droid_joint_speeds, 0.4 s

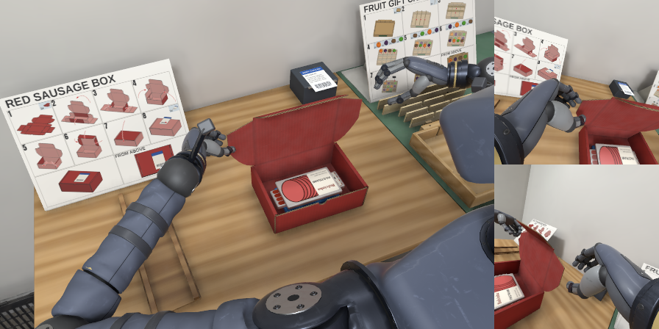R joints 29 59 -22 99 116 -41 -30, 572 -243 227, 24 64 -73, 70 41 59, 35, tips 15 22 124, 21 72 126, 4 72 125, -13 71 122, -28 74 109. L joints 49 64 -55 117 45 -37 97, 573 171 203, 25 -77 -59, -96 -29 -3, 25, tips 15 -27 125, 21 -67 125, 4 -67 125, -13 -68 122, -28 -70 109. Torso joints 701. Base. Camera -54 317 832, 65 -20 -74, -34 -94 -4

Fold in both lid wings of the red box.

[0.02, 0.17, -0.27, 0.18, -0.32, 0.51, 0.97, 0.92, 0.004, 0.051, -0.014, 0.000, -0.029, -0.008, 0.000, -0.015, -0.004, 0.000, 0.000, 0.000, 0.000, 0.000, 0.000, -0.10, -0.04, 0.09, -0.12, -0.25, 0.08, 0.42, 0.74, 0.000, 0.000, 0.000, 0.000, 0.000, 0.000, 0.000, 0.000, 0.000, 0.000, 0.000, 0.000, 0.000, 0.000, 0.000, -0.001, 0.000, 0.000, 0.000]
